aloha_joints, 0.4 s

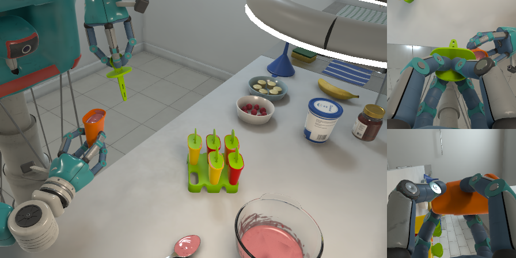R joints 37 25 -36 73 139 -77 -45, 421 -38 139, -33 93 14, 71 15 68, 29, tips 0 -17 122, 22 0 123, 0 25 123, -18 0 122. L joints 137 32 -112 91 130 -64 -153, 445 24 311, 21 1 -98, 75 -65 16, 1, tips 0 8 122, 9 0 122, 0 -7 122, -8 0 121. Torso joints 537. Camera 889 -396 602, -42 68 -60, 82 56 7
[2.389, 0.564, -1.959, 1.584, 2.272, -1.122, -2.668, 0.01, 0.000, 0.008, 0.122, 0.009, 0.000, 0.122, 0.000, -0.007, 0.122, -0.008, 0.000, 0.121, 0.645, 0.442, -0.628, 1.270, 2.433, -1.342, -0.792, 0.23, 0.000, -0.017, 0.122, 0.022, 0.000, 0.123, 0.000, 0.025, 0.123, -0.018, 0.000, 0.122, 0.537]

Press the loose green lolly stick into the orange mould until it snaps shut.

[2.209, 0.457, -1.754, 1.297, 2.392, -1.403, -2.498, 0.00, 0.000, -0.006, 0.113, -0.012, 0.001, 0.108, 0.002, 0.013, 0.108, 0.011, 0.001, 0.109, 0.645, 0.442, -0.628, 1.272, 2.433, -1.341, -0.791, 0.11, 0.000, -0.002, 0.114, -0.003, 0.002, 0.110, 0.001, -0.002, 0.110, 0.004, 0.002, 0.109, 0.537]
